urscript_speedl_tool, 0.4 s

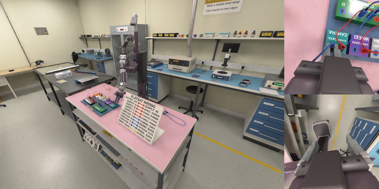R -338 462 2287, 0 100 0, 35 0 94, 94. L -324 718 1165, -40 81 -42, -73 -1 68, 14. Base. Camera 773, -2 47 88, 100 3 0

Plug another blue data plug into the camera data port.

speedl(in_tool([0.000, -0.003, -0.001, 0.00, 0.00, 0.00]), a=5) # right
rq_move(0) # right
speedl(in_tool([0.008, -0.001, -0.009, 0.02, 0.00, 0.01]), a=5) # left
rq_move(179) # left
set_base([0.000, 0.000, 0.000])
